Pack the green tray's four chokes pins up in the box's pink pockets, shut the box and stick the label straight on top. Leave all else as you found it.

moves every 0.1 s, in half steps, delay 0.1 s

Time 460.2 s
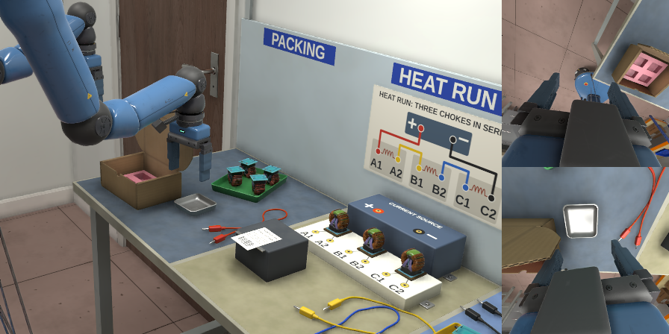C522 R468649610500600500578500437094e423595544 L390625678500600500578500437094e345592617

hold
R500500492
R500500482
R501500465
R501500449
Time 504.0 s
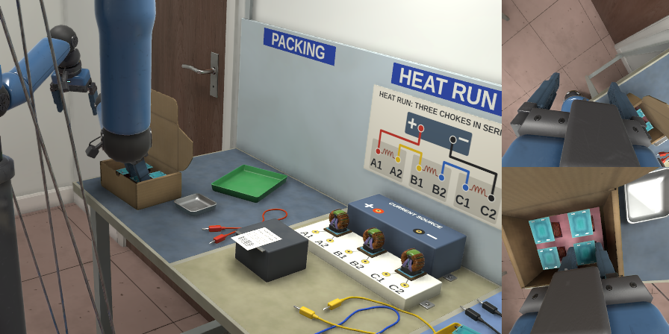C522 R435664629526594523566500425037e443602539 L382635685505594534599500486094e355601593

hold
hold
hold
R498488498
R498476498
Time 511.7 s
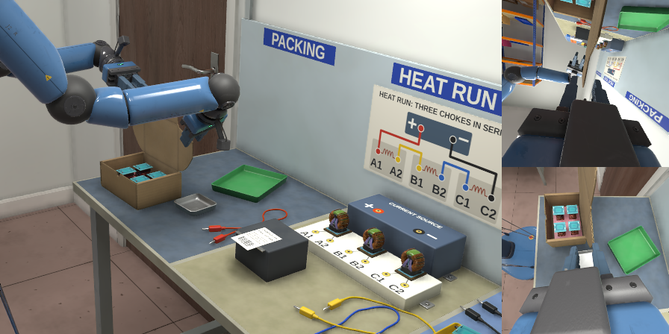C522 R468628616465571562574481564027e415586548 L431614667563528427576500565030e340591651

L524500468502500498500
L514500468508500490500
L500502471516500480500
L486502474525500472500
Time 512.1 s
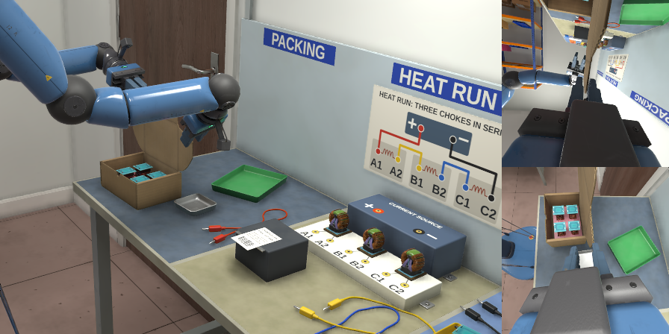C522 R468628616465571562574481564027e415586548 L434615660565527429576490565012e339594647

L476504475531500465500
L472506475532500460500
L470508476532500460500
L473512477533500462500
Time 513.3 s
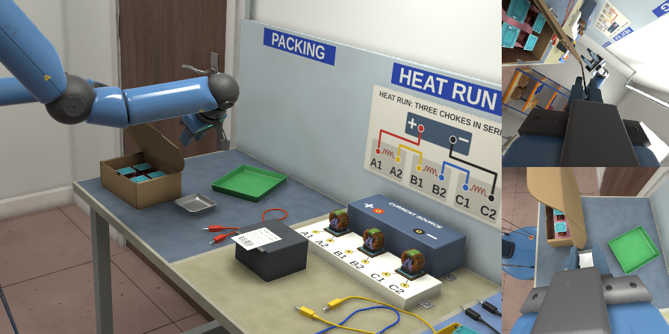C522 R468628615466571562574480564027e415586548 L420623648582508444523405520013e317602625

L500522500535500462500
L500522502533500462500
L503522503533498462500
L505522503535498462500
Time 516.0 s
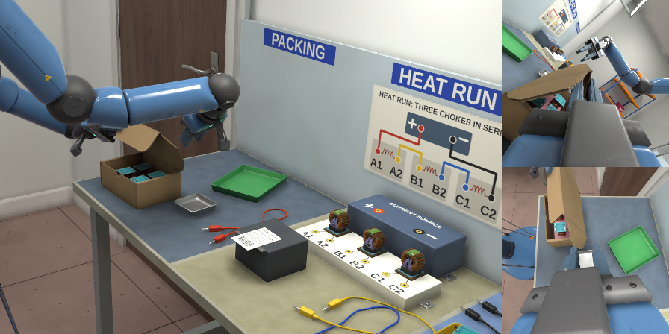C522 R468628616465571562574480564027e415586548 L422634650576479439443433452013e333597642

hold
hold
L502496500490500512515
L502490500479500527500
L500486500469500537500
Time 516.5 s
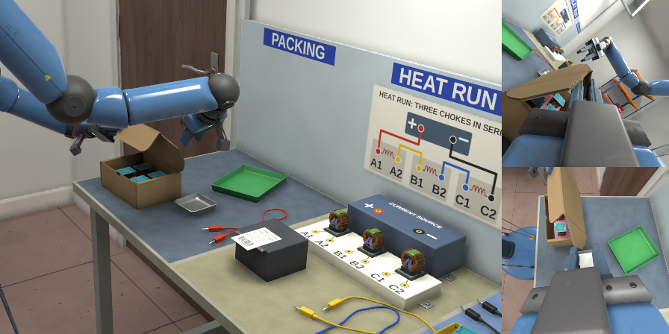C522 R468628616465571562574481564027e415586548 L423634650578481440448427455013e330598639

L500480498462500543500
L500478498461500545500
L498476500461500547500
L499476506461500547500
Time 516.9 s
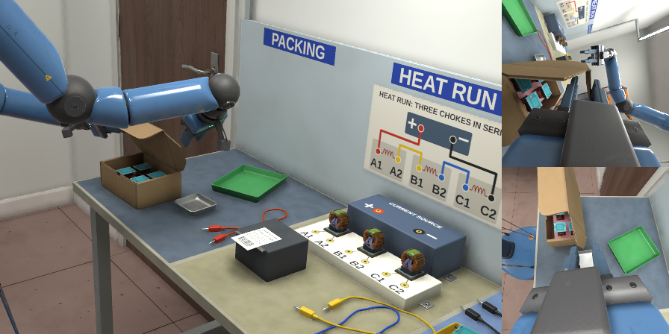C522 R468628616465571562574481564027e415586548 L423629650582491444475405479028e322601631

L500476510462498543500
L490482521470498533500
L480488529480500523500
L473494535496504509500
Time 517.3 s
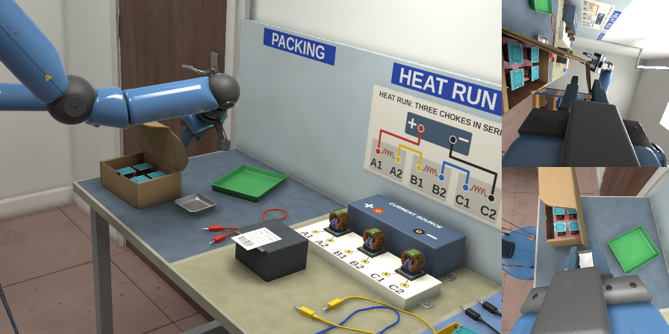C522 R468628616465571562574481564027e415586548 L421625653584502445504400502028e320601629

L471496535514508499500
L479498527533512491500
L487498517546518486500
L491500514553520482500
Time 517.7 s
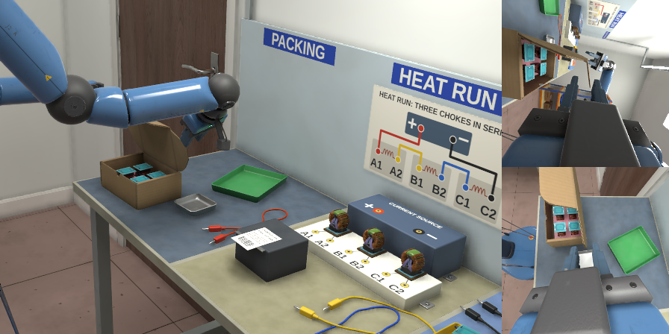C522 R468628616465571562574481564027e415586548 L416625660580509440502401487028e322600634

L491500514553522482500
L491500514553522482500
L489500517553522482500
L490500519551524483500
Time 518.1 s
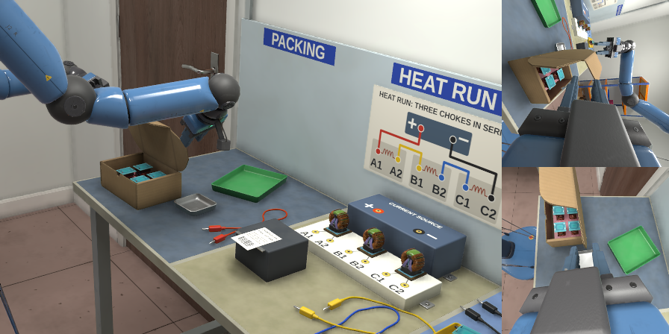C522 R468628616465571562574481564027e415586548 L414625663572525435484415450028e325599638

L492502520551524483500
L494502520551524483500
L496502521551524483500
L498504521551524483500
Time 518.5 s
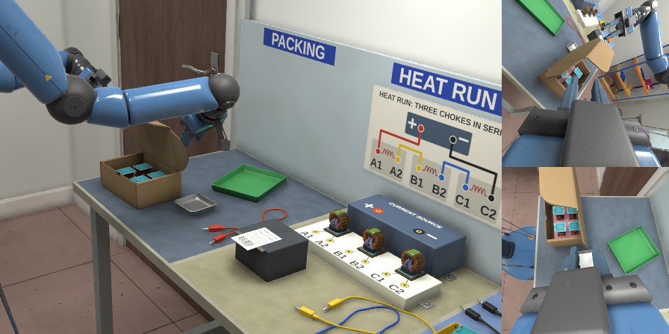C522 R468628616465571562574481564027e415586548 L412625668564542436462444426028e327598642

L500506520551526483500
L503506522551526483500
L505506521552526485500
L507508521552528485500
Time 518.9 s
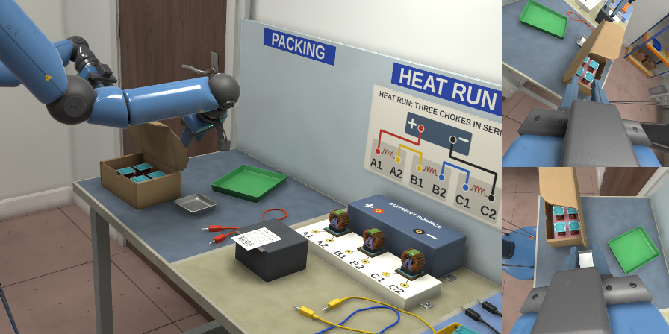C522 R468628616465571562574481564027e415586548 L413627672559558443442481421028e329597643

L509508521550528485500
L510506518542522487500
L507504515532518489500
L504504507517510494500
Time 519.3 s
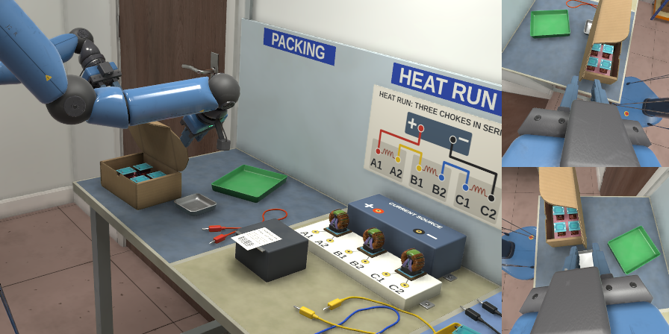C522 R468628616465571562574481564027e415586548 L415628677556570455428514432028e331597643

L501500504
hold
L500500500500500500500
L500500498
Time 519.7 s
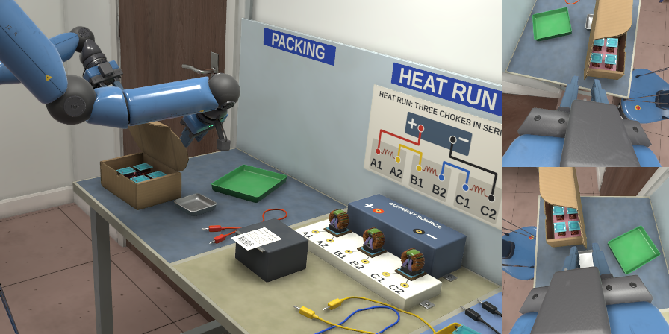C522 R468628616465571562574481564027e415586548 L415629678556571456426519436028e331597643

hold
hold
L498498500
hold
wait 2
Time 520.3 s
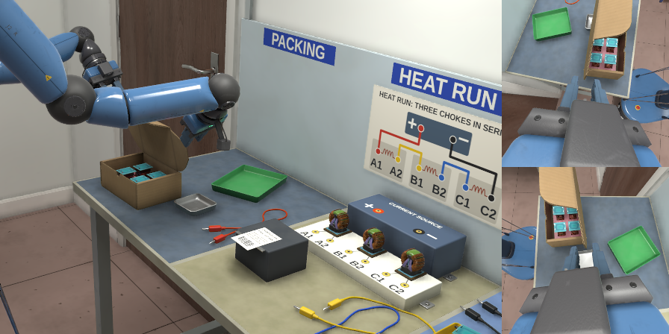C522 R468628616465571562574481564027e415586548 L415628678556571456426518435028e331597643

R495508505 L505508493502500498500
R488520511502500500496 L511518485502500498496
R483530518 L518528480502500498500
R481534525502502500500 L524534478
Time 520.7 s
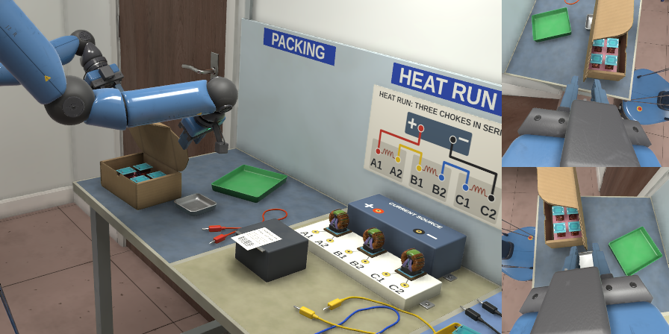C522 R466632618465570562574480564027e414586548 L417632675557570457426520436028e330598641

R482536529 L528536478
R484534530 L528534478500498500496
R487526525500500498496 L523528483
R490520519 L516520488500500500496
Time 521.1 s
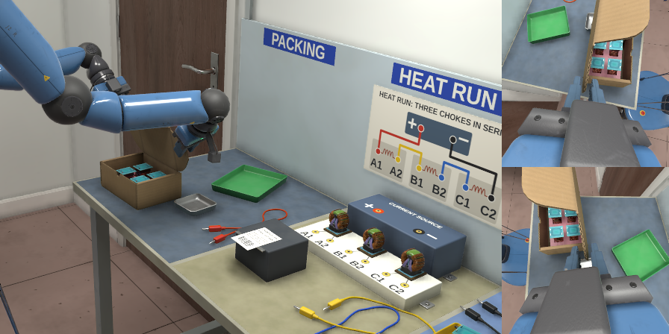C522 R463639624466570563575479563019e412587551 L423639670557570457427520435020e332597640

R494512510500500500496 L508510492
R498502502500502500500 L501502496500498500496
R497498497502512502496 L497500497500486498500
R492500493505524503500 L495500495497476497497
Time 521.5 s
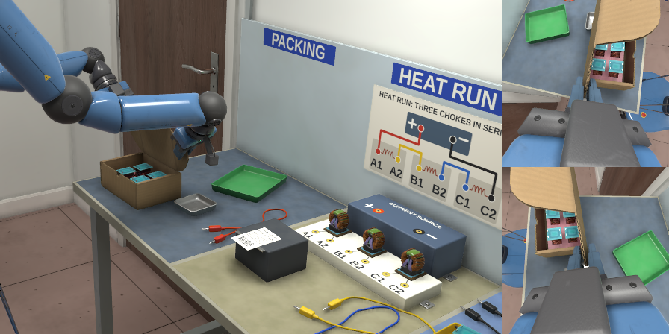C522 R462641625468570564577479560011e410588550 L424641669559570459429520432012e331598638

R490500494505530503497 L492500493495472495500
R490500494505532505500 L492498493495470495497
R491502496505532505497 L494500491495468495500
R489502496505532505500 L494502491495466495500
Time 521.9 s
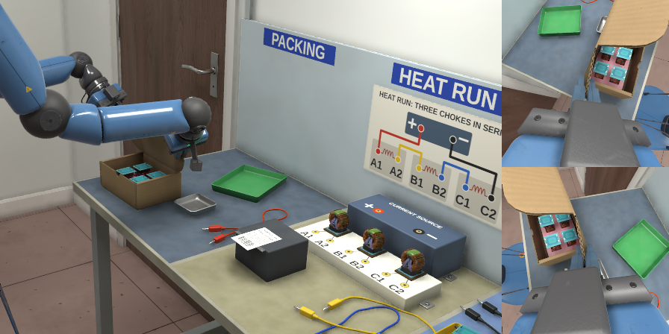C522 R460641624482566573590480540007e400594545 L423641668569567472447520417007e323601631

R489502496505534505500 L496500491495466495500
R487502497507536505500 L496500491495464495500
R487502499507538505500 L495500489494462493500
R485502499507540505500 L497500486492460493500
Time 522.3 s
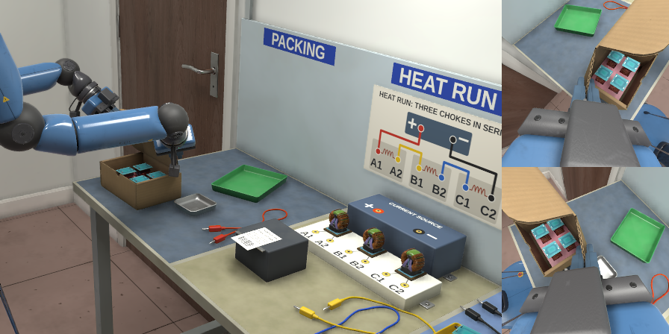C522 R458642623501563578598482513007e387599539 L422642666577563489472518406007e314602622

R486502501508542507500 L499502486493458495500
R486502501506542507500 L499502488493458495500
R486502503505544505500 L499502486493456495500
R486504503507546505500 L501502485492454493500
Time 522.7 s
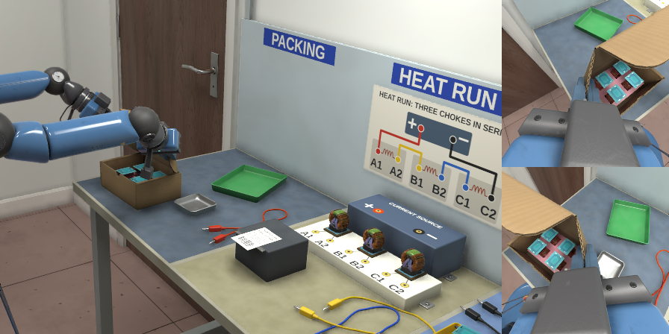C522 R455642623524559577597487480007e375602533 L421642663580559512505513401007e305602616

R485504505508544507500 L501502485492456493500
R487502507507542505500 L503502487495460495500
R487502507507540505500 L504502489494460493500
R487504507507540505500 L506502489492460493500
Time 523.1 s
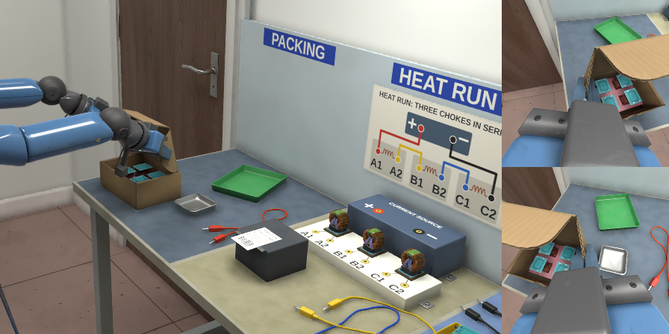C522 R452642624546556569585493448007e368602529 L422642660575556534537507407007e301602617

R489504506507538505500 L506502489494460493500
R491504506507532503500 L504502491496466493500
R491504506506526501500 L503504493498474492500
R493506504508520498500 L501504494500480492500
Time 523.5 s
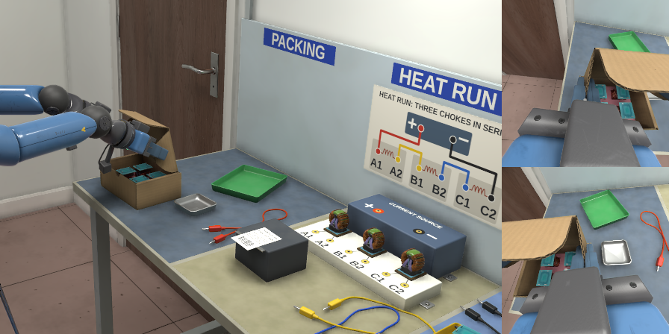C522 R450643626561553558570498428007e367602527 L422643658568553551559502419007e304602619

R492506502509516494500 L501506494502482489500
R494508499510512492500 L499506494504486489500
R494508499510508492500 L497508497506492489500
R495508497510504490500 L495508497508496488500
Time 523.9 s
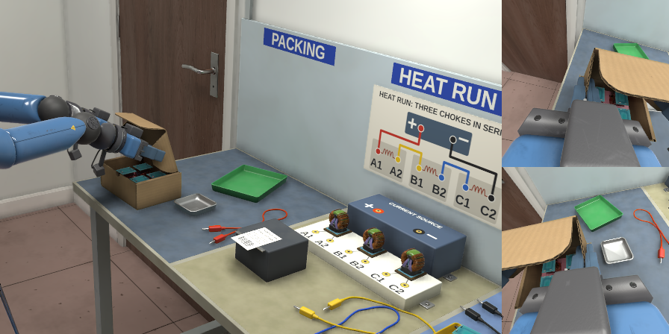C522 R449644625570545556562501422007e366602526 L422644656567545559567499426007e304602620

R493508495510502490500 L495508495510498490500
R493510495512500487500 L493510495510500488500
R495512495511500485500 L493510495511502485500
R495512495511500485500 L493510495512500487500
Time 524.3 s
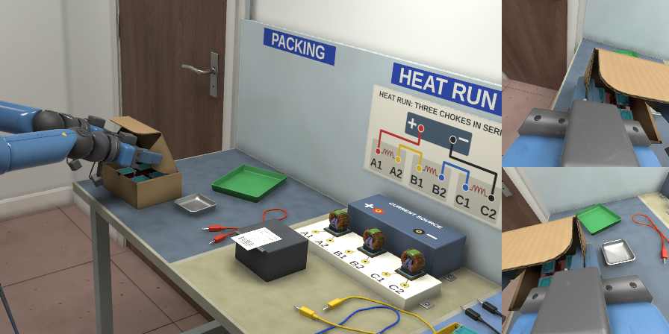C522 R447646624574532559562501422007e365602524 L421646655571532563567499426007e303602620

R495512495512498487500 L493510495512500487500
R495512495512498487500 L493510495512502487500
R494512493509500486500 L493512497512502487500
R495510495508500488500 L495508497510500490500
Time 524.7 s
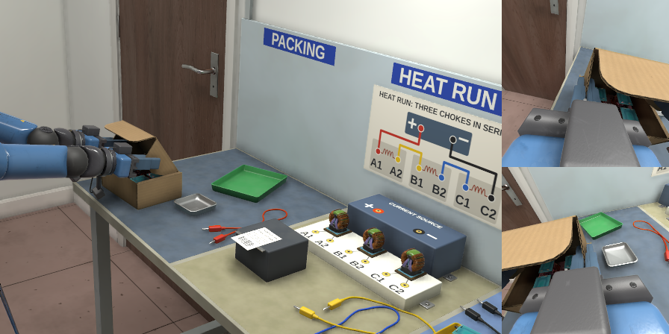C522 R446648623576518562563501422007e365602525 L420648655574519565566499425007e305602620

L497504497505500495500
hold
hold
L498500498500500500513
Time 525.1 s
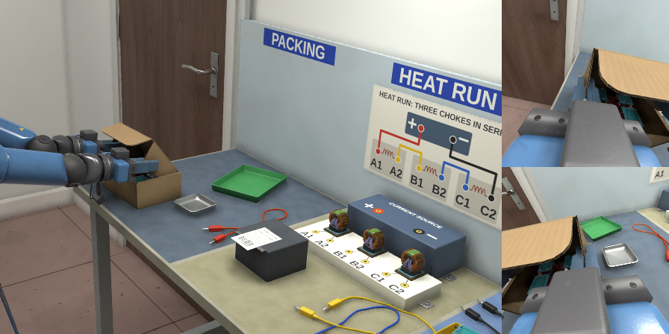C522 R446649623576515563563501423007e366602525 L420649654575515565566499425006e305602620

L495500497
L492498493
L485496487
R500500500500500500500 L472494475
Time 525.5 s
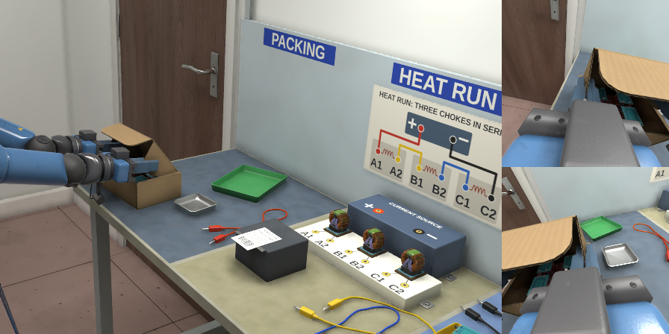C522 R446649623576516563563501423007e365602525 L418648653575515565566499425019e304602620

L460492466
L452488459
L451486455499502504496
L463474451495508515500
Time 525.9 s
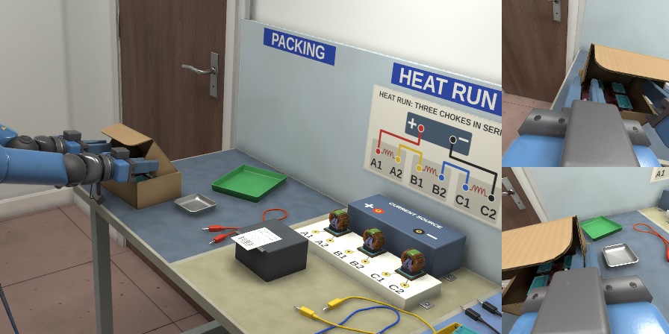C522 R446649623576515563564501423007e366602525 L408646644575517564565500424019e295601624

L476458448491516526500
L492442453491524533500
L508432459489528535496
L527430476491528533500
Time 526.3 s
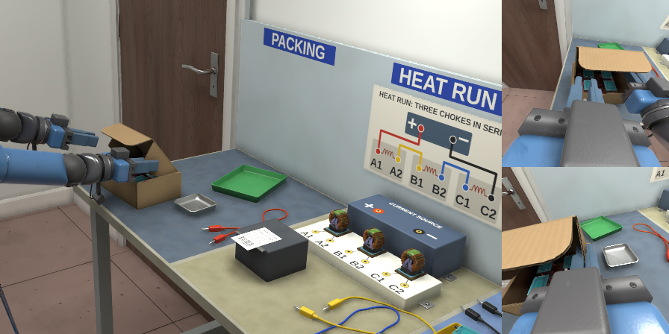C522 R446649623576515563564501423007e366602525 L406635634577539550552508415011e285598628

L546438494492528528497
L565452515493530526500
L578462528493532522497
L584480537492536520500
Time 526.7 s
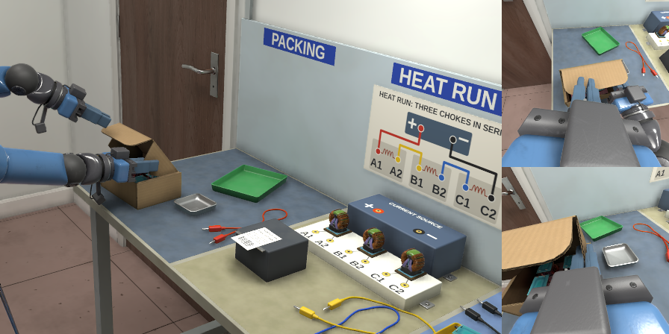C522 R446649623576516563564501423007e366602525 L419623636577556530530510405000e294601620

L585498543492542520500
R500502500500500500500 L574518541490546519500
L558530532487548517500
L532534518488540513500
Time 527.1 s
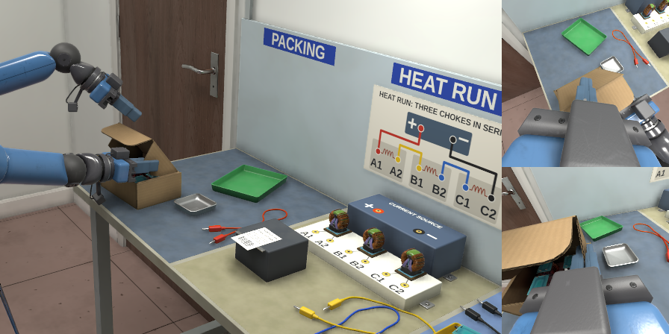C522 R446649623576515563564501423007e366602525 L435626645573568500496504400000e317602622

R500500500500500500513 L511530504492528508500
R500500498 L494526491
R497500497 L487518486
R492498493 L488510490500500500500
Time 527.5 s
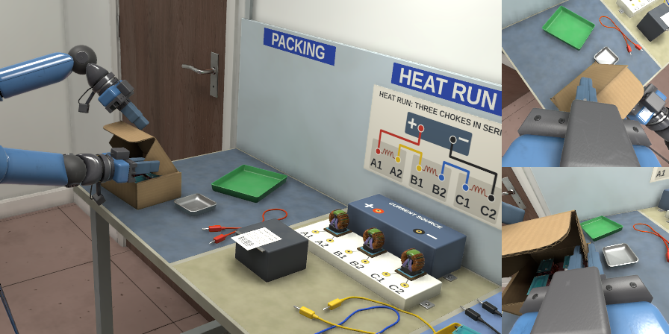C522 R446649623576515563564501423020e365602525 L435632645570570489484500401000e320602623

R488496490
R475494479 L498500498
R460490468
R448488460
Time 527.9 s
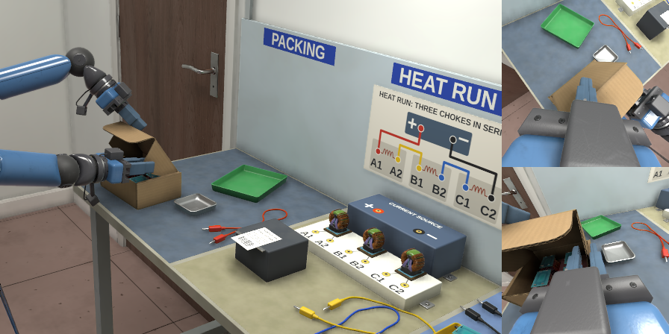C522 R440648618576516563564501423020e362602519 L435632644570570488484500401000e319602623

R446486459497498497496
R451480472482494481500
R457474489466488466500
R462470502460484458496
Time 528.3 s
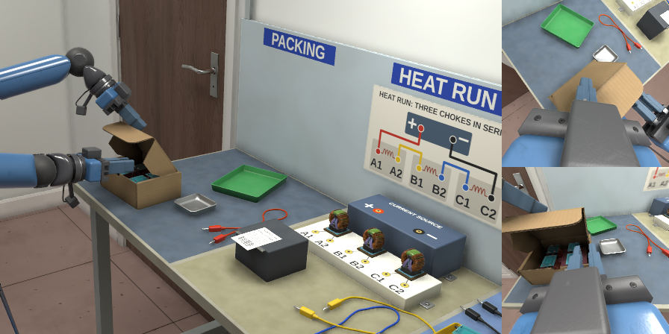C522 R429644612575515565566482427016e359600508 L435632644570570489484500401000e319602623

R466468505458484456500
R469464509457484454497
R472458512461484453500
R477456517461486453497
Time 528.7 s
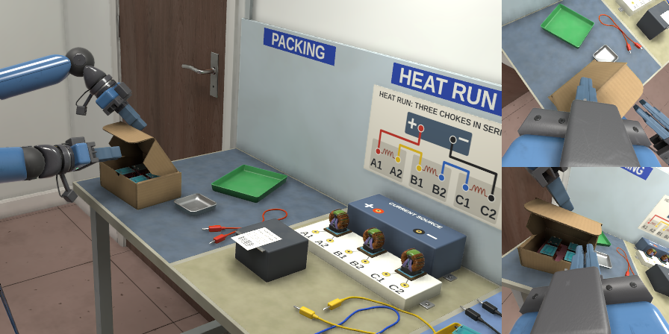C522 R422636614571511570560440448007e359598503 L435632644570570488484500401000e319602623

R482454522461486451500
R488456527461486451500
R491464533461488451500
R496472538461490451500
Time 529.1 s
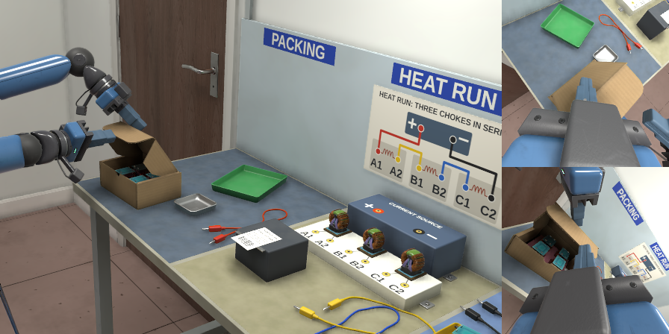C522 R419627620567507574536410476000e360599503 L435632644570571489484500401000e319602623

R503482540461490453500
R506492538464490459500
R507500533470492468500
R504502520482496481500
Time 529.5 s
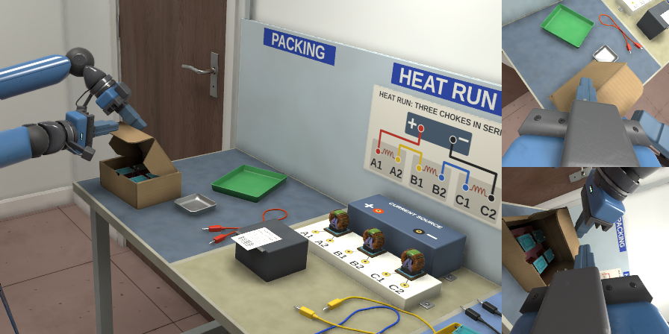C522 R421625628564507577507400503000e362600509 L435632644570571489484500401000e319602623

R501502506
hold
hold
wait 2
R500508502500498500500
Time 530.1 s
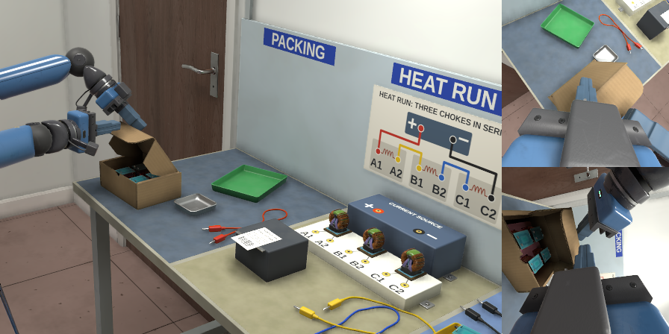C522 R421625629564507577505400505000e362600510 L435632644570571489484500401000e319602623

R503516503500496498500
R502514502 L496500499
R500506500 L494500499500498500500
R498504498
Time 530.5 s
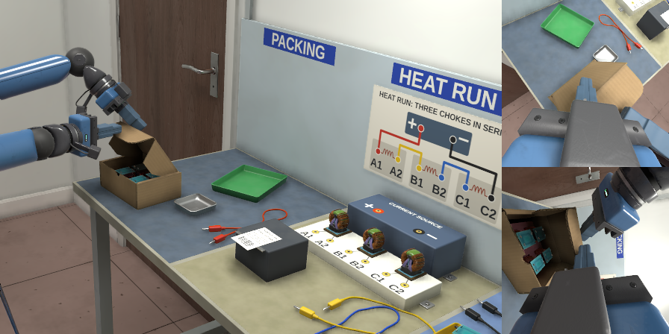C522 R421628630562507578504400506000e362601511 L434632644570570489484500401000e319602623

R496506499 L496500499
R496508499
R498508498
R497510497 L496502501
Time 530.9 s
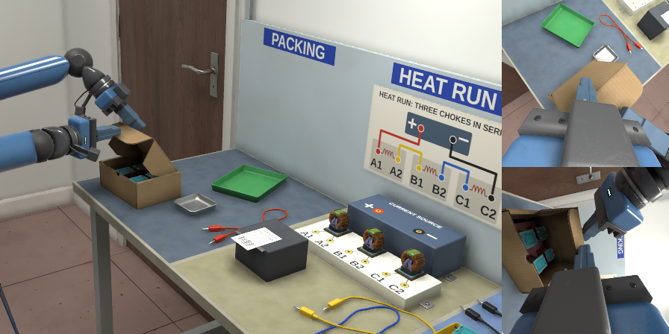C522 R421629630562507578504400506000e362601511 L434633644570570489485500401000e318602622

R497514497 L496502499
R497518497 L495504497
R495522497 L495504495
R495528497 L492508493
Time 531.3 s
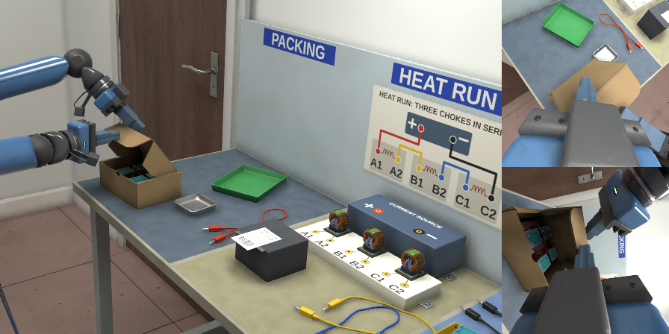C522 R420632629563507578504400505000e362601511 L433633643570570489485500401000e318602622

R497534497 L490510492
R500540500 L488514490
R502542502 L488514490
R508540507 L488516490
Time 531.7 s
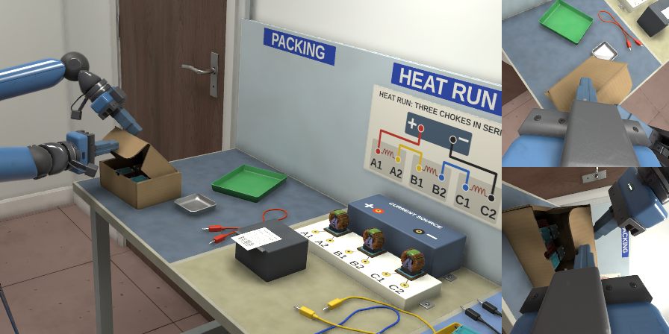C522 R420640628562507578504400506000e363601514 L431636642570570489485500401000e315602621

R510538508 L488516492
R512530510 L490516492
R510526510 L492514493
R508520507 L492514493
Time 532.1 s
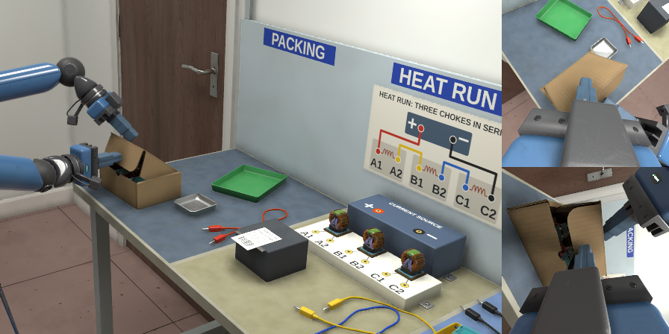C522 R421648630562507578504400505000e365602520 L429639640570570489485500401000e312602620

R502518502 L493516495
R500514500 L493516495
R500512500 L495514495
R500508500 L495514495
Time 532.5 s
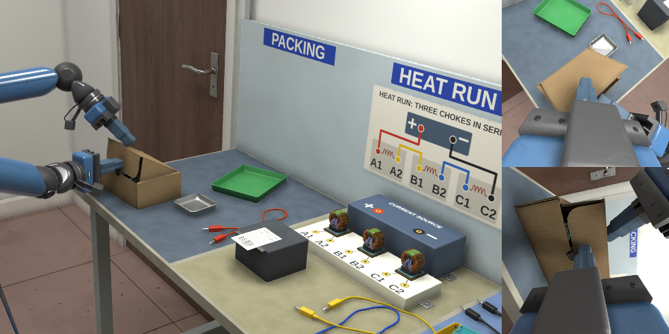C522 R422652630562507578504400506000e365602522 L428641639570570489485500401000e311602620

L495514497
L495512497
R500498500 L498512498
L498512498
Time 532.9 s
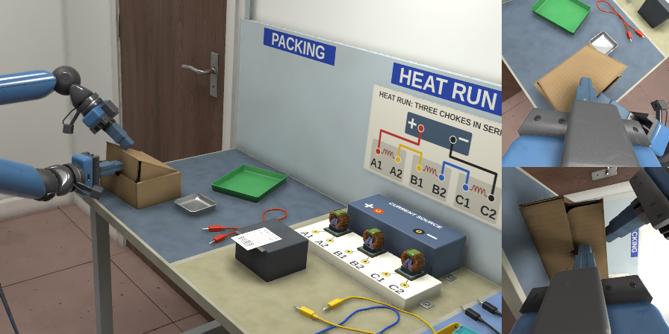C522 R421653630562507578504400506000e365602522 L427643638571570489485500401000e310602619

R502500502 L498510498
L498510498
hold
L498508498
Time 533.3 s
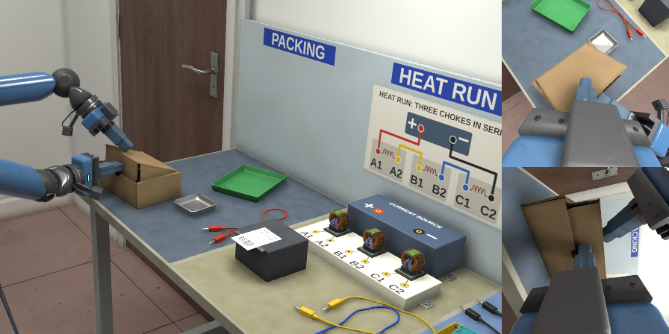C522 R421653630562507578504400506000e365602522 L427645638571570489485500401000e309602619

hold
hold
hold
R494494491 L498516498
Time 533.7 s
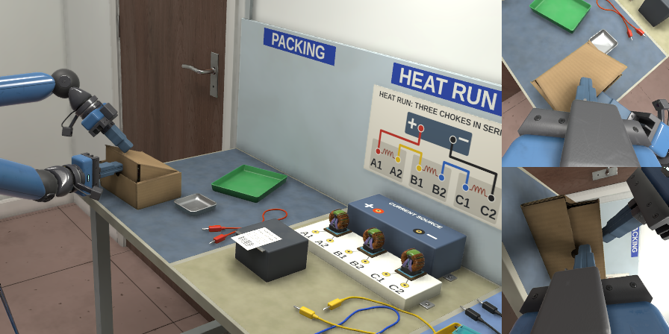C522 R421653630562507578504400506000e365602522 L427645638571570489485500401000e309602619

R488492480500500500522 L495526495
R493494469497500503500 L494528491
R505496456493502506500 L496522491
R528492443488504511500 L496522491
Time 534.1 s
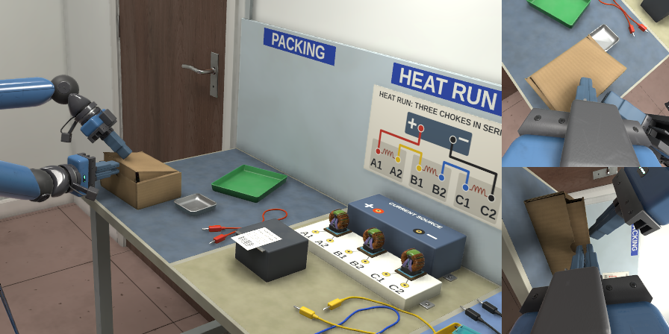C522 R420652623563511577506401509021e363601515 L426650636570570489484500401000e308602619

R549490432483504514500 L498520490
R562490425481506516500 L498516492
R565492420483506516500 L499514496
R567492420485506514500 L500514498
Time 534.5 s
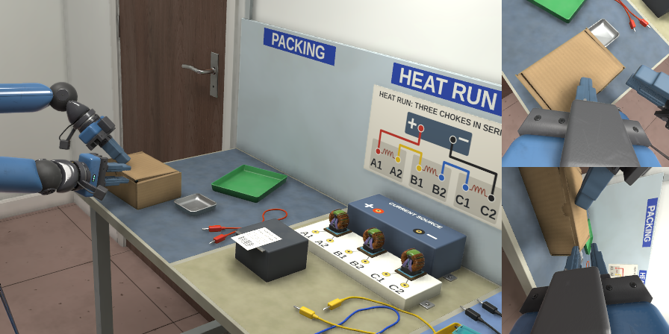C522 R433650607563528572519404521022e352599508 L425654634570570489484500401000e308602619

R567492420486506513500 L500512498
R568494420488506511500 L500508498
R568494420490506508500 L500500498
R568496420492508508500 L500488498
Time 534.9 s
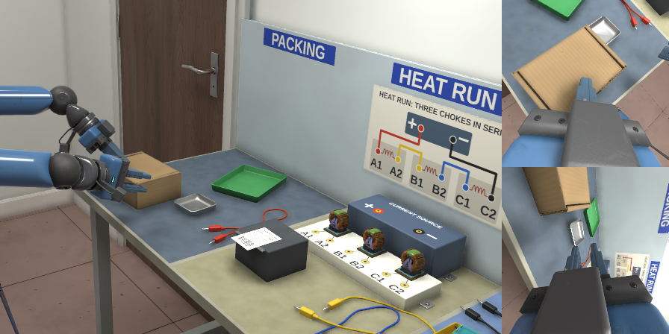C522 R447648590563540567527408529022e344598515 L425655634570570489485500401000e308602619

R568496418493508506500 L502474500
R568496418495506505500 L507462505
R568496420497506503500 L514458509
R569496422500508500500 L531462518
